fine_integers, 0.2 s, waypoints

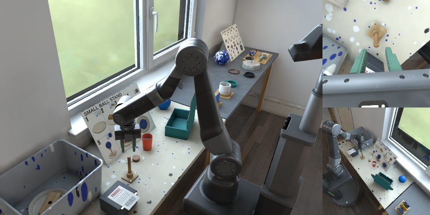R 471 100 182, 0 0 -100, -73 -68 0, 38. Base. Camera -146 806 976, 46 -72 -52, -84 -55 2
47109,10007,18159,-28805,12461,-42,3752,0,0,0

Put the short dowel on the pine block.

47086,9993,17395,-28802,12464,-40,3752,0,-24,-2
